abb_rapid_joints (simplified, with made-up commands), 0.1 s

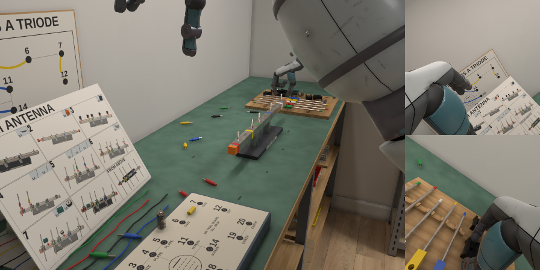R joints 91 74 -98 75 90 -25 2, 729 -665 36, 4 0 -100, 100 1 4, 19, tips 22 30 153, 23 85 155, 9 54 93. L joints 34 58 28 114 69 -78 1, 625 548 452, 42 -7 -91, -89 16 -42, 119, tips 21 14 152, 30 -130 154, 6 -130 154. Torso joints 509. Base. Camera 286 1056 498, 42 -83 -37, -89 -45 0
T_ROB_R: MoveAbsJ [91.3,73.8,-98.2,75.2,90.2,-25.2,2.0], v10, fine, tool0;
T_ROB_R: g_MoveTo 19.3;
T_ROB_R: Set_thumb [21.8,29.8,153.2];
T_ROB_R: Set_index [23.0,85.0,154.6];
T_ROB_R: Set_middle [8.8,54.0,93.1];
T_ROB_L: MoveAbsJ [33.6,58.0,27.8,114.4,69.1,-77.9,0.9], v10, fine, tool0;
T_ROB_L: g_MoveTo 119.0;
T_ROB_L: Set_thumb [21.4,13.6,151.9];
T_ROB_L: Set_index [29.9,-129.6,153.6];
T_ROB_L: Set_middle [5.8,-130.1,154.5];
Set_torso [509.0];
Set_base [0.0,0.0,0.0];

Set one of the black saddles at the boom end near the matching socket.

T_ROB_R: g_MoveTo 17.6;
T_ROB_R: Set_thumb [20.8,29.8,153.2];
T_ROB_R: Set_index [23.0,84.0,154.6];
T_ROB_R: Set_middle [8.8,54.0,93.4];
T_ROB_L: Set_thumb [21.4,13.5,151.9];
